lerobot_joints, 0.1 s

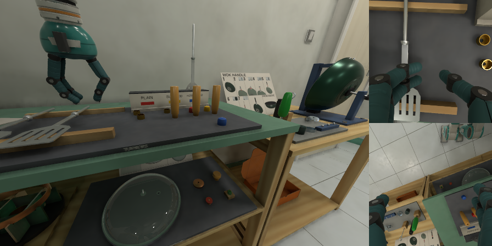R joints 169 98 -93 116 133 -115 -30, 329 -295 341, -1 0 -100, 0 100 0, 126, tips 0 -75 146, 12 74 147, -12 74 147. L joints 144 79 -115 118 -87 71 -7, 507 252 93, 20 12 -97, 33 -94 -5, 26, tips 0 22 146, 12 -21 147, -12 -21 147. Torso joints 357. Base. Camera 185 0 138, 94 0 -35, 0 -100 0
{"right_j1.pos": 169.3, "right_j2.pos": 98.4, "right_j3.pos": -92.9, "right_j4.pos": 116.1, "right_j5.pos": 133.2, "right_j6.pos": -115.5, "right_j7.pos": -30.2, "right_grip.pos": 100, "right_thumb_x.pos": 0.0, "right_thumb_y.pos": -74.9, "right_thumb_z.pos": 145.6, "right_index_x.pos": 11.5, "right_index_y.pos": 73.7, "right_index_z.pos": 146.7, "right_middle_x.pos": -11.5, "right_middle_y.pos": 73.7, "right_middle_z.pos": 146.7, "left_j1.pos": 143.9, "left_j2.pos": 79.1, "left_j3.pos": -114.7, "left_j4.pos": 118.1, "left_j5.pos": -86.8, "left_j6.pos": 70.9, "left_j7.pos": -6.7, "left_grip.pos": 21, "left_thumb_x.pos": 0.0, "left_thumb_y.pos": 22.3, "left_thumb_z.pos": 145.7, "left_index_x.pos": 11.5, "left_index_y.pos": -20.9, "left_index_z.pos": 146.6, "left_middle_x.pos": -11.5, "left_middle_y.pos": -21.0, "left_middle_z.pos": 146.6, "t1.pos": 356.7, "forward.pos": 0.0, "left.pos": 0.0, "turn_left.pos": 0.0}

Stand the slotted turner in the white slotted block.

{"right_j1.pos": 169.3, "right_j2.pos": 98.4, "right_j3.pos": -92.9, "right_j4.pos": 116.1, "right_j5.pos": 133.2, "right_j6.pos": -115.5, "right_j7.pos": -30.2, "right_grip.pos": 100, "right_thumb_x.pos": 0.0, "right_thumb_y.pos": -74.9, "right_thumb_z.pos": 145.6, "right_index_x.pos": 11.5, "right_index_y.pos": 73.6, "right_index_z.pos": 146.8, "right_middle_x.pos": -11.5, "right_middle_y.pos": 73.6, "right_middle_z.pos": 146.8, "left_j1.pos": 140.6, "left_j2.pos": 84.6, "left_j3.pos": -115.1, "left_j4.pos": 115.6, "left_j5.pos": -79.8, "left_j6.pos": 72.1, "left_j7.pos": -17.5, "left_grip.pos": 21, "left_thumb_x.pos": 0.0, "left_thumb_y.pos": 22.4, "left_thumb_z.pos": 145.7, "left_index_x.pos": 11.5, "left_index_y.pos": -20.5, "left_index_z.pos": 146.5, "left_middle_x.pos": -11.5, "left_middle_y.pos": -20.5, "left_middle_z.pos": 146.5, "t1.pos": 356.7, "forward.pos": 0.0, "left.pos": -0.1, "turn_left.pos": 0.0}
